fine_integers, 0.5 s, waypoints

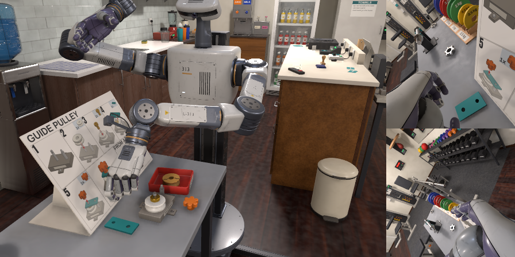R 537 -161 485, 76 62 -20, 52 -77 -38, 96, tips 15 -12 123, 21 106 124, 4 106 125, -13 107 122, -28 104 102. L 718 -1 91, 1 1 -100, -100 2 -1, 28, tips 16 -16 109, 16 -76 107, 7 -43 74, -10 -40 65, -22 -39 59. Camera 1271 385 553, -87 -31 -39, -33 94 0
53669,-16146,48494,-20150,-2829,-14175,9600,1492,-1202,12307,2112,10563,12425,394,10632,12533,-1256,10667,12163,-2812,10436,10223,71805,-123,9062,-21931,22311,46,2839,1557,-1636,10882,1616,-7615,10717,654,-4335,7369,-994,-4044,6526,-2160,-3913,5872

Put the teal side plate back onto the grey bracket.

53663,-16140,48499,-20139,-2836,-14170,9600,1492,-1200,12307,2112,10562,12425,393,10631,12533,-1256,10666,12164,-2812,10435,10223,73071,-1075,3134,-22592,21810,-15,3012,1555,-1573,10686,1551,-7826,10692,654,-4382,7400,-997,-4062,6609,-2147,-3914,5959
